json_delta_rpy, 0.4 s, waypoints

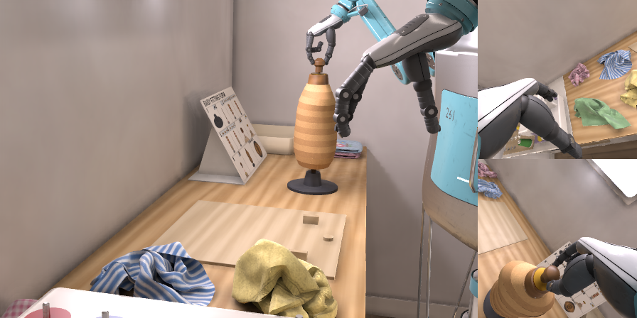R 220 -696 1180, 0 0 -100, 100 -6 0, 14, tips 11 27 125, 20 68 125, 6 44 70. L 409 319 1169, 0 0 -100, -100 0 0, 96, tips 15 12 123, 21 -106 124, 4 -106 125. Base. Camera 685 982 1289, -13 -96 -24, -99 13 2

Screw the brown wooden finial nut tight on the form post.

{"right": {"position": {"x": 0.0, "y": -0.1, "z": -0.3}, "grip": 0.20, "thumb": {"thumb_x": 6.4, "thumb_y": -4.5, "thumb_z": -1.2}, "index": {"index_x": -6.0, "index_y": 6.5, "index_z": -0.2}, "middle": {"middle_x": 0.0, "middle_y": 0.0, "middle_z": -0.8}}, "left": {"position": {"x": 0.1, "y": -0.3, "z": 0.1}}, "base": {"forward": 0.1, "left": 0.0, "turn_left": 0.0}}
